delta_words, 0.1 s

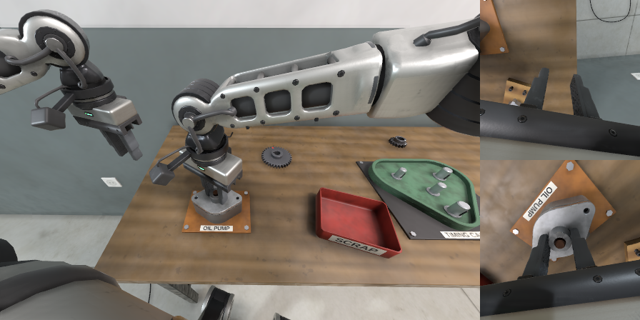R -54 316 216, 0 100 0, -83 0 56, 29. L -253 249 284, 0 100 0, -95 0 32, 32. Base. Head 19 44. Camera 1210, 0 70 72, 100 0 0

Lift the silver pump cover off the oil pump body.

R up 21 away 1 tipaway 0 close 29 L right 0 B500500500
